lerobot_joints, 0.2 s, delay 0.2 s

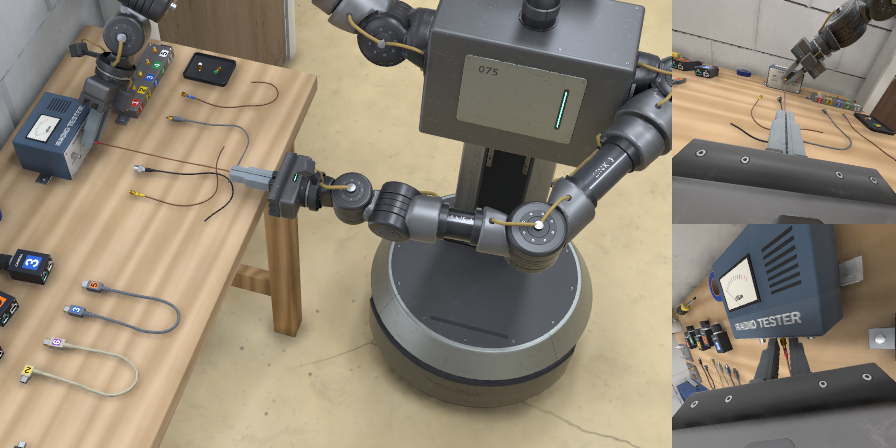R joints 23 120 -30 101 -47 8 14, 411 -718 50, 54 -24 -81, -83 -1 -55, 15. L joints 76 -24 -88 70 -2 -5 -105, 412 -439 47, 3 -100 -1, -100 -3 -1, 0. Torso joints 521. Camera 1408 38 1358, -58 -17 -80, -29 96 0
{"right_j1.pos": 22.6, "right_j2.pos": 119.8, "right_j3.pos": -29.6, "right_j4.pos": 101.5, "right_j5.pos": -47.4, "right_j6.pos": 7.5, "right_j7.pos": 13.8, "right_grip.pos": 13, "left_j1.pos": 75.7, "left_j2.pos": -23.6, "left_j3.pos": -87.9, "left_j4.pos": 70.0, "left_j5.pos": -1.9, "left_j6.pos": -5.2, "left_j7.pos": -105.3, "left_grip.pos": 0, "t1.pos": 521.1}

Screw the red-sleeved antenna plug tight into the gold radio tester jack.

{"right_j1.pos": -14.4, "right_j2.pos": 128.2, "right_j3.pos": -4.7, "right_j4.pos": 82.3, "right_j5.pos": -66.7, "right_j6.pos": 25.0, "right_j7.pos": 5.7, "right_grip.pos": 13, "left_j1.pos": 75.6, "left_j2.pos": -23.6, "left_j3.pos": -88.0, "left_j4.pos": 70.0, "left_j5.pos": -1.9, "left_j6.pos": -5.1, "left_j7.pos": -105.3, "left_grip.pos": 3, "t1.pos": 521.3}
